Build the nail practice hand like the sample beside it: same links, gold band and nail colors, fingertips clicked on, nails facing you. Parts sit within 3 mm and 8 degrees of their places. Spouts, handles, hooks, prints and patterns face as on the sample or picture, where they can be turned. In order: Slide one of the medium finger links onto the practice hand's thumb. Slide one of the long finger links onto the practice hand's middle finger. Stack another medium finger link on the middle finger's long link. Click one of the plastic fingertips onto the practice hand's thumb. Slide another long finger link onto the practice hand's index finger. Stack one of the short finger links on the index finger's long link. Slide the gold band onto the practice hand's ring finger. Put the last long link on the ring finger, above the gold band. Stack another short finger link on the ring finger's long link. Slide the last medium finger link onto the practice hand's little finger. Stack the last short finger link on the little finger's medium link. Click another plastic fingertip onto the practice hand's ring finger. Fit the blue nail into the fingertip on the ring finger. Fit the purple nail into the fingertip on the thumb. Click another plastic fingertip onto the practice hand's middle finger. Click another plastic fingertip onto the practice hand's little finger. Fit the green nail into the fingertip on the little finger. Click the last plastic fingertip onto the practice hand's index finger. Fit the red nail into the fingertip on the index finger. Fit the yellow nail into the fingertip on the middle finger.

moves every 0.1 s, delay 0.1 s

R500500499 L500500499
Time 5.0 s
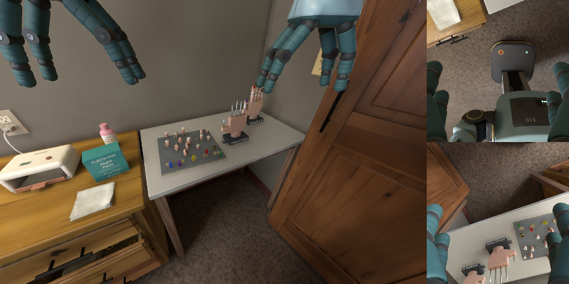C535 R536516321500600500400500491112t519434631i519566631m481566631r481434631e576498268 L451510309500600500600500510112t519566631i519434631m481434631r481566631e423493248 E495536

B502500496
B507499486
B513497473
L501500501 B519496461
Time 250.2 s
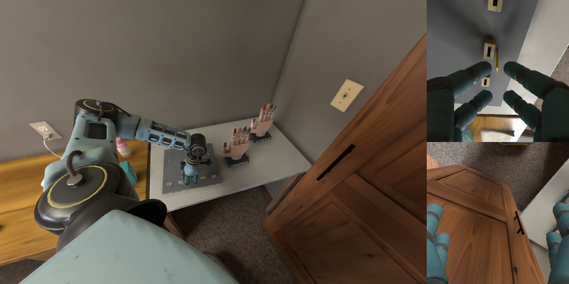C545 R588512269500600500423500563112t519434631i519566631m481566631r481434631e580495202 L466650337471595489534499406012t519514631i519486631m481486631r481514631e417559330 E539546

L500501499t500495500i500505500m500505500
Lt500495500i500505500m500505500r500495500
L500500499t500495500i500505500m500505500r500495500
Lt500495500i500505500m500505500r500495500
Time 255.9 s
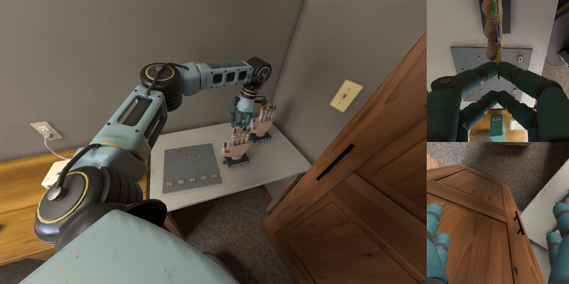C545 R588512269500600500423500563112t519434631i519566631m481566631r481434631e580495203 L522597373481598496521500402000t519506630i519494630m481495630r481505630e465541340 E539546

L500506500
L500507501
L500510501
L500511501
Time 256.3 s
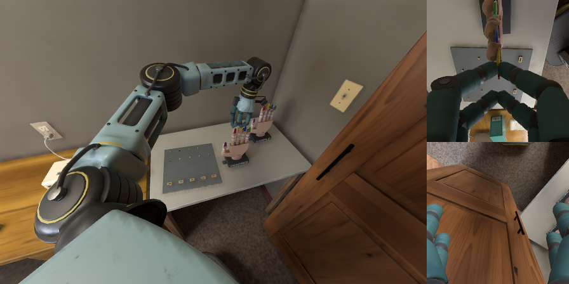C545 R588512269500600500423500563112t519434631i519566631m481566631r481434631e580495203 L522597373481598496521500402000t519506630i519494630m481495630r481505630e465541340 E539546

hold
hold
hold
hold
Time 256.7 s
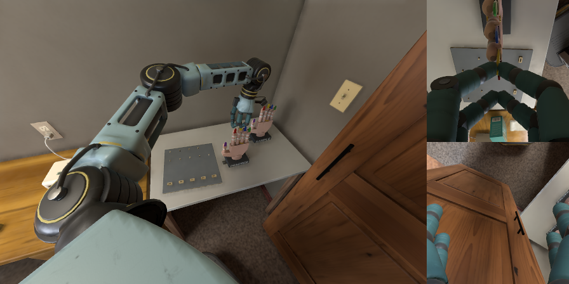C545 R588512269500600500423500563112t519434631i519566631m481566631r481434631e581495204 L523597373482598497521500402000t518506630i519493630m481495630r481505630e465542340 E539546

L500504500t500490495i500517491m500516491r500484491
L500500499t500496498i500506497m500506497r500494497
L500499499t500501500i500499500m500499500r500501500
L500498499t500503500i500497500m500497500r500503500
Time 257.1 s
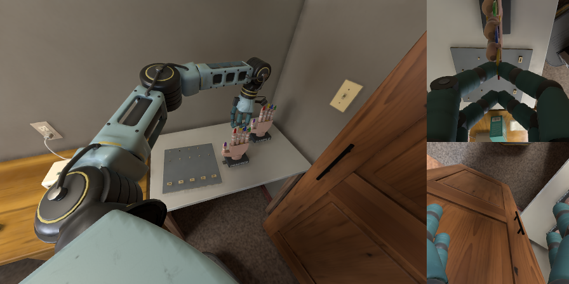C545 R588512269500600500423500563112t519434631i519566631m481566631r481434631e580495203 L522597373482598496521500402000t518506630i519493630m481495630r481506630e465541340 E539546

L499493498t500505500i500496500m500495500r500505500
L500485497t500518500i500483499m500483500r500516500
L504476494501500499500t500529501i500472500m500472501r500528501
L511471491501500497500t500537501i500464501m500463501r500537501
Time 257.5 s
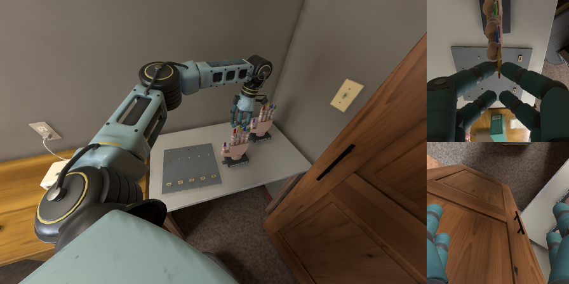C545 R588512269499600500423500563112t519434631i519566631m481566631r481434631e579495202 L522595372481598496521500402009t518513630i519487631m481489631r481511630e464540338 E539546

L523469483501500495500t500539500i500460500m500459500r500541500
L535469476501500493500t500531500i500467500m500465500r500534500
L543470472501500491500i500477499m500476499r500524499
L544473471501500491500
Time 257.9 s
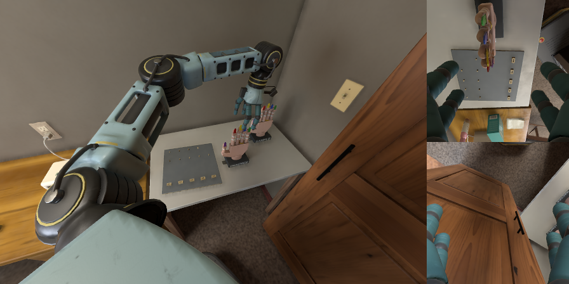C545 R588512269500600500423500563112t519434631i519566631m481566631r481434631e580495202 L529585367486599497521500402095t518558632i519446632m481447633r481553632e467536337 E539546

L536479475501500493500t500503500m500495499
L526485482
L514491489500500497500e513494495
L506496495
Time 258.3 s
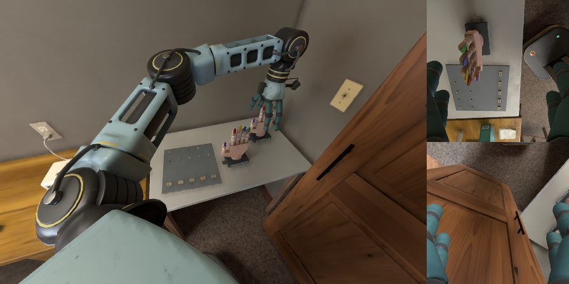C545 R588512269500600500423500563112t519434631i519566631m481566631r481434631e579495202 L543577359494600499521500402112t518566631i519434631m481434632r481566631e474533335 E539546

L501499498500500499500
hold
hold
hold
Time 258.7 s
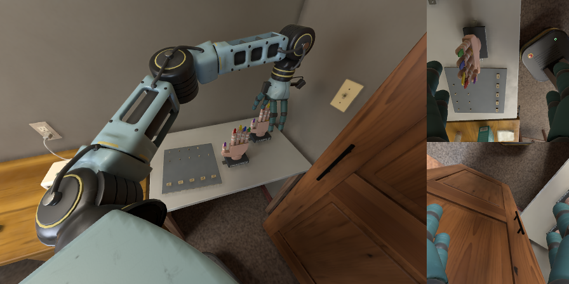C545 R588512269500600500423500563112t519434631i519566631m481566631r481434631e580495202 L544576358495600498521500402112t518567631i519434631m481434632r481566631e475532334 E539546

L493502502t500488500i500512500m500512500r500488500
L488504505501500501500
L483506507501499502500i500511499m500510499r500489499
L482507508502499502500t500491499i500510499m500509499r500490499
L481507508502498502500t500490499i500511499m500510499r500489499
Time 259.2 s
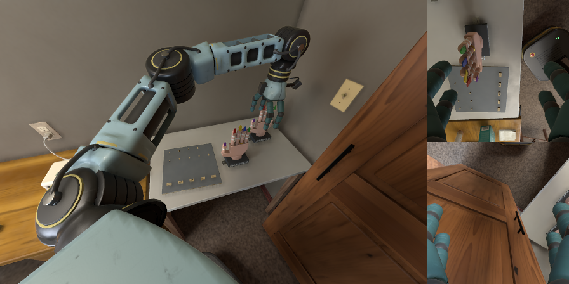C545 R588512269499600500423500563112t519434631i519566631m481566631r481434631e579495202 L541577359494600499521500402094t518555632i519445631m481445632r481555632e472532335 E539546

L482507508502499503500t500489500i500512500m500511500r500488500
L482507508502499503500t500488500i500513500m500512500r500488500
L482507509502499503500t500488500i500513500m500512500r500487500
L482507508502498503500t500488500i500512500m500512500r500488500
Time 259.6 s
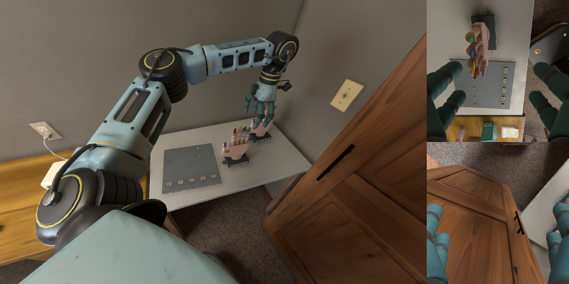C545 R588512269499600500423500563112t519434631i519566631m481566631r481434631e580495202 L535580363491600501523503403070t518543631i519457631m481456631r481543631e468533336 E539546

L481507508t500488500i500512500m500512500r500488500
L481507508502498503500t500488500i500512500m500512500r500488500
L481507508t500488500i500512500m500512500r500488500
L482508508502499503500t500488500i500512500m500512500r500488500
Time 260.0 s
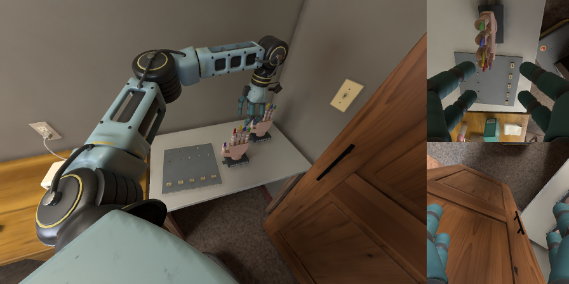C545 R588512269499600500423500563112t519434631i519566631m481566631r481434631e580495202 L529582366488599503525506403042t518528631i519470631m481469631r481530631e464534337 E539546

L483509508502499503500t500490500i500512500m500513500r500488500
L486512506502499503500t500494500i500505500m500506500r500495500
L489515505502499502500t500496500i500505500m500506500r500495500
L493517502t500497499i500504499m500504499r500496499
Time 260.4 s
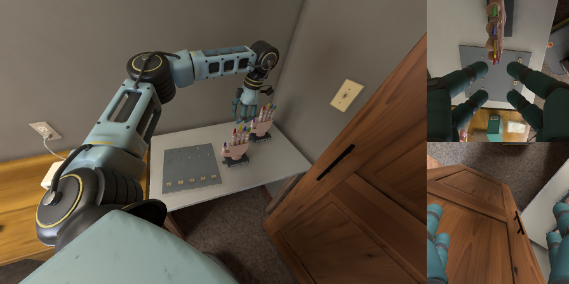C545 R588512269499600500423500563112t519434631i519566631m481566631r481434631e580495202 L523586369485599505526509404017t518516631i519483631m481482631r481517631e460535338 E539546

L496517501501499501500t500492497i500511496m500512496r500489496
L498511499t501500500i500501500m500502500r500498500
L499506499t500502501i500499501
hold
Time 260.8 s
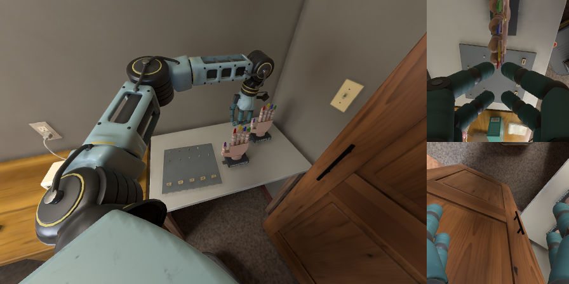C545 R588512269500600500423500563112t519434631i519566631m481566631r481434631e580495202 L522591370483598506527511404005t518510630i519489629m481489629r481511629e459538339 E539546

hold
L499499499
hold
L499501499500499499500
L500505499499498498500
L500509499
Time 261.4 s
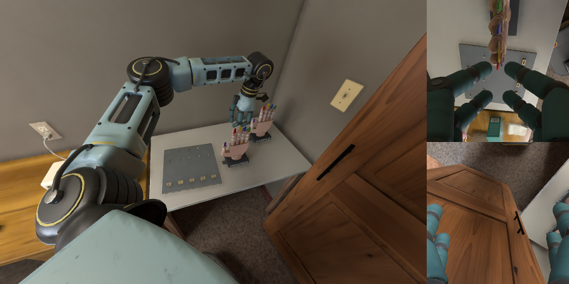C545 R588512269500600500423500563112t519434631i519566631m481566631r481434631e580495202 L521592370484598506527511404012t518514631i519486631m481486631r481514631e459538339 E539546

L501511499499499499500
L501509500
L500505499
hold
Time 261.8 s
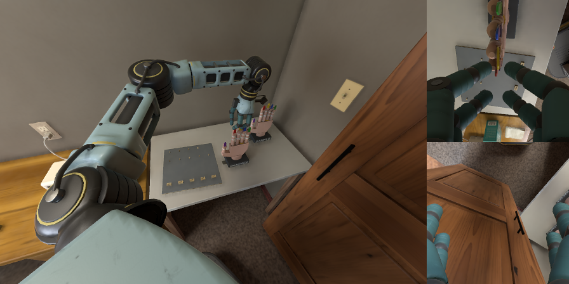C545 R588512269500600500423500563112t519434631i519566631m481566631r481434631e580495202 L522596370485599505529509405012t518514631i519486631m481486631r481514631e459539339 E539546

hold
hold
Lt500494500i500505500m500505500r500496500
hold
Li500505500m500505500r500495500
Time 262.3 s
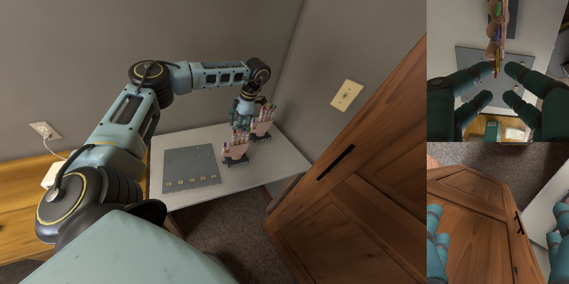C545 R588512269500600500423500563112t519434631i519566631m481566631r481434631e580495202 L522596370485599505529509405011t518514631i519486631m481487631r481513631e458540339 E539546

Lt500494500i500505500m500505500r500495500
Lt500495500i500505500m500505500r500495500
Lt500499500i500503500r500495500
Lt500496498i500507497m500505498r500495498
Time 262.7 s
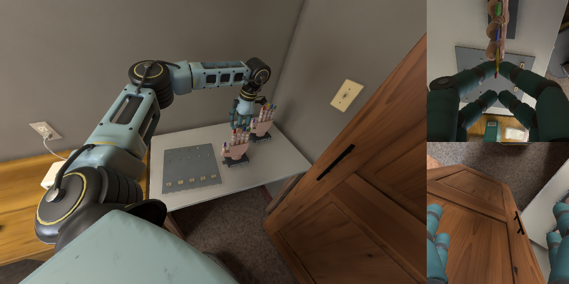C545 R588512269500600500423500563112t519434631i519566631m481566631r481434631e580495202 L522596370485599505529509405000t518507632i519491632m481493631r481508631e458540339 E539546

Lt500490495i500516492m500514493r500487493
Lt500484491i500523486m500522486r500479487
Lt500484491i500523486m500522486r500479487
Lt500484491i500524486m500523486r500479487
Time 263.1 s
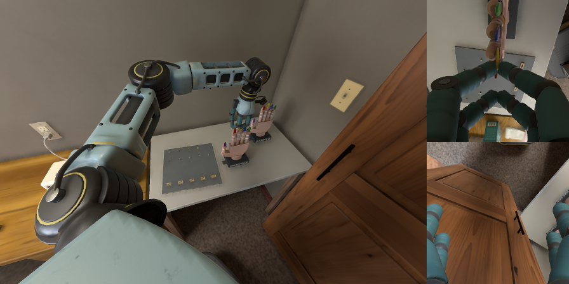C545 R588512269500600500423500563112t519434631i519566631m481566631r481434631e580495202 L522596370485599505529509405000t518506631i519493631m481494631r481505630e458540339 E539546

L500497500498500502500m500522487
L501493501494501506500
L502489502491501510500
L503487503489501512500
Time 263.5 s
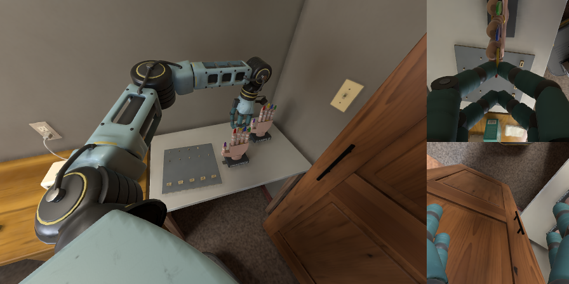C545 R588512269500600500423500563112t519434631i519566631m481566631r481434631e580495202 L522595371482598502528507404000t518506631i519493631m481495630r481505630e461540339 E539546

L503490502491501510500
L502494501
L500497499
hold
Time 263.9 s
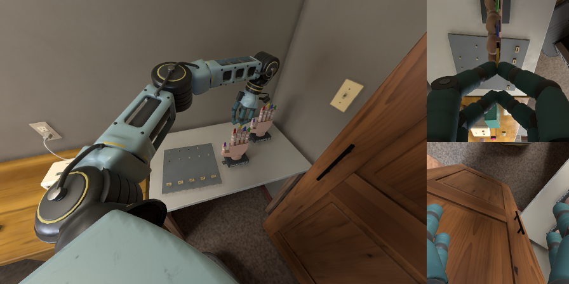C545 R588512269500600500423500563112t519434631i519566631m481566631r481434631e579495202 L523592372471595492527500404000t518505631i519493631m481495630r481505630e472540337 E539546

hold
hold
L499504499502500500500
L499508498503500501500
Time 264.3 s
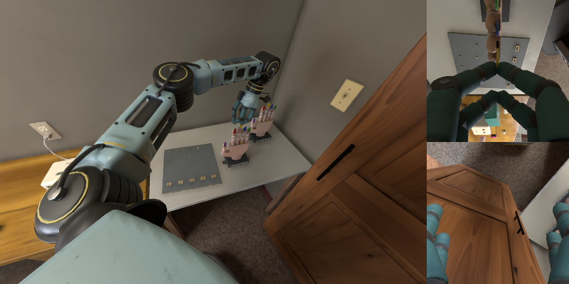C545 R588512268500600500423500563112t519434631i519566631m481566631r481434631e580495202 L523592372471595492527500404000t518505631i519493631m481495630r481505630e473540337 E539546

L499510498
L499509498502499500500
L499509499
L499509500
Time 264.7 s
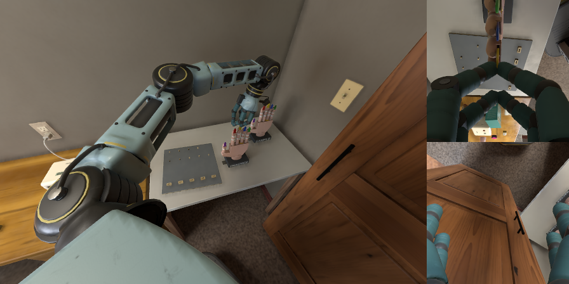C545 R588512269499600500423500563112t519434631i519566631m481566631r481434631e580495202 L522595371470595494527503404000t518505631i519493631m481495630r481505630e472541337 E539546

L499510500500500500500
L499510501
L499508501
L499506501
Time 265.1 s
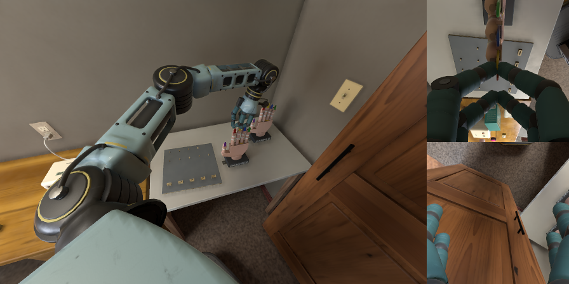C545 R588512269500600500423500563112t519434631i519566631m481566631r481434631e580495203 L523597372470595495527503404000t518505630i519493631m481495630r481505630e472542338 E539546

hold
hold
hold
hold
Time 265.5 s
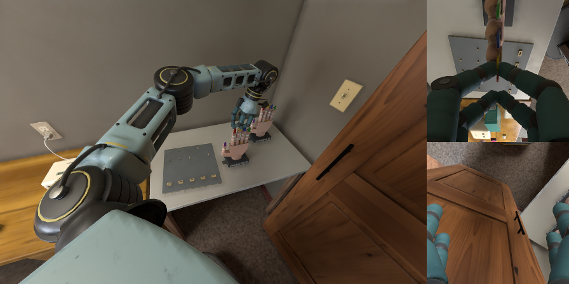C545 R588512269499600500423500563112t519434631i519566631m481566631r481434631e580495203 L523598373471595495527503404000t518506630i519493631m481495630r481505630e472542338 E539546

L499502500t500492496i500512494m500512494r500489494
L499499499t501500500i500500501m500499500r500499500
Lt500502500i500498500m500498500r500502500
L498498498t500504500i500496500m500496500r500504500
L498492498t500510500i500490499m500490500r500510500
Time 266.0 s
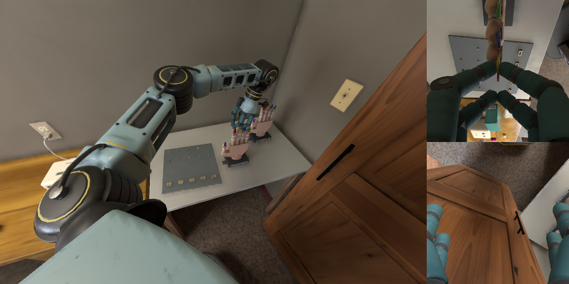C545 R588512269499600500423500563112t519434631i519566631m481566631r481434631e580495202 L523597372470595494527503404000t518508631i519491631m481492631r481507631e472542337 E539546

L499484497t500524500i500477499m500478500r500522500e503490497
L503476496500500498500t500529501i500468500m500468500r500532501
L508470493501500496500t500537500i500462500m500461500r500539500
L520468486501500492500t500538500i500460500m500459500r500541500
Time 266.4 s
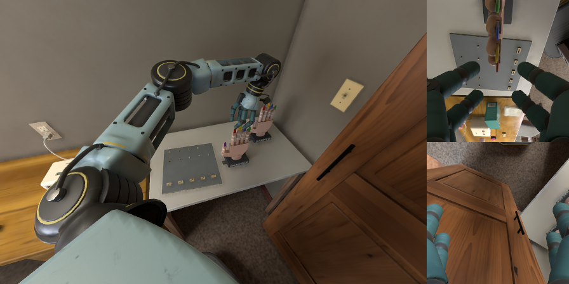C545 R588512268500600500423500563112t519434631i519566631m481566631r481434631e580495202 L523592371471596494527503404048t518533632i519468631m481470632r481530632e472539337 E539546

L532467479502500488500t500527499r500530499
L541469474503500485500t500515499i500483499
L543472472503500485500r500508499
L537478475502501487500
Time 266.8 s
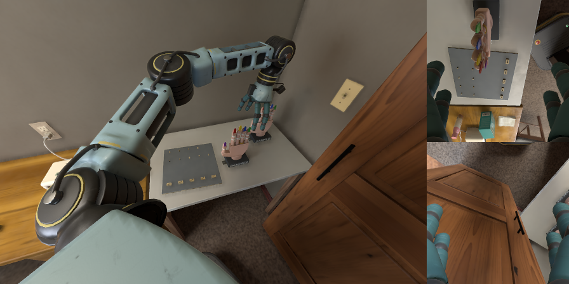C545 R588512269500600500423500563112t519434631i519566631m481566631r481434631e580495202 L535581364485599497528502404112t518565631i519435631m481435632r481564631e472534335 E539546

L527484482501500491500
L515491490
L506496495500500498500
hold
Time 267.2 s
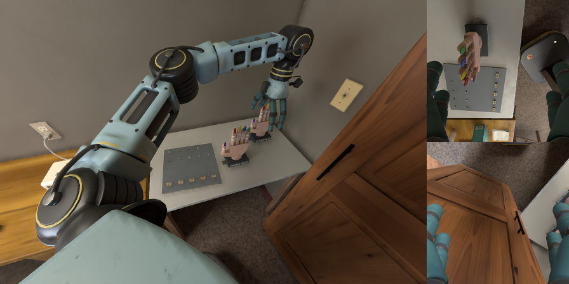C545 R588512269499600500423500563112t519434631i519566631m481566631r481434631e579495202 L544576359495600499527500404112t518566631i519434631m481434631r481566631e475532334 E539546

L499499499
hold
hold
hold
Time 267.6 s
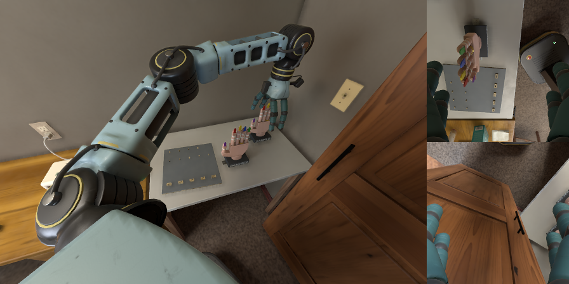C545 R588512269500600500423500563112t519434631i519566631m481566631r481434631e579495202 L544576359495600499527500404112t518566631i519434631m481434631r481566631e475532334 E539546

hold
hold
hold
hold
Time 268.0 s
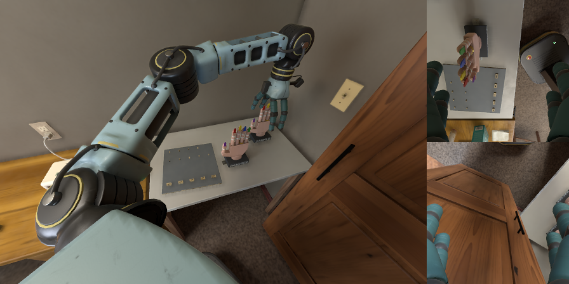C545 R588512269499600500423500563112t519434631i519566631m481566631r481434631e579495202 L544576359495600499527500404112t518566631i519434631m481434631r481566631e475532334 E539546

done
